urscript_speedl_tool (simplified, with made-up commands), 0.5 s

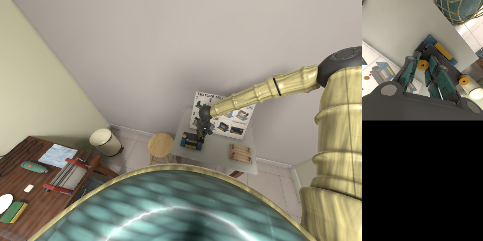R 142 739 458, 0 100 0, -98 0 -18, 24. Camera 862, 0 78 62, 100 0 0

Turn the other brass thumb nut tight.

speedl(in_tool([0.000, 0.001, 0.000, 0.01, 0.00, 1.89]), a=5)
rq_move(219)
